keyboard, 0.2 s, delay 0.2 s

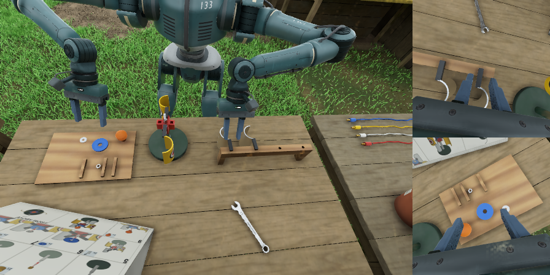R -327 529 387, -8 88 -46, -98 1 18, 74. L 136 522 352, 4 88 -47, -100 0 -8, 32. Base. Camera 1462, 8 84 54, 100 -10 0

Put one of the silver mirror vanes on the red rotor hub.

L> f8 s2
